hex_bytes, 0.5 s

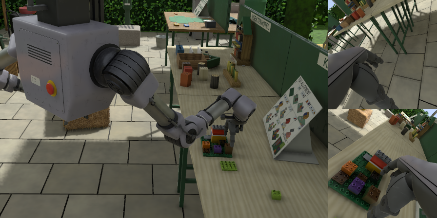R 319 738 1380, -1 100 1, -2 -1 100, 59, tips 15 -4 124, 25 97 126, 5 44 74, -11 41 65, -27 38 59. L -408 793 1625, 0 100 0, -67 0 -74, 96, tips 15 12 123, 26 -105 124, 5 -106 125, -16 -106 122, -40 -102 103. Base. Camera 819, 2 40 91, 100 -4 0

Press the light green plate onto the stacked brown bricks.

87943582A7F57F098A9DC8088957797F8760772800800800800800800800800800800800800800800800000800800800800800800800800800800800800800800800800800800
